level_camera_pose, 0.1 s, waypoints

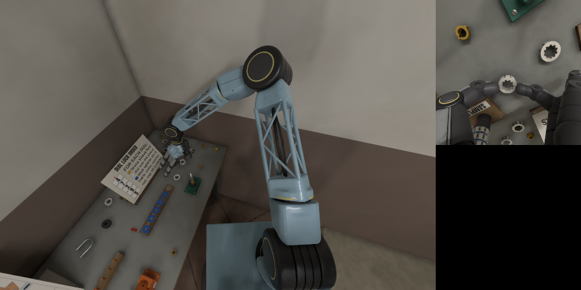R -211 798 544, -3 100 -2, -80 -4 -61, 28, tips 0 -28 158, 30 117 163, 0 23 159, -30 119 162. Base. Camera 819, 0 76 64, 100 0 0
R447699386497600498420496439028t500500500i500500500m500500500r500500500 B500500500

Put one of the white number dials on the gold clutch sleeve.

R450682384497600499403497474013t500504498i500495504m500493498r500490507
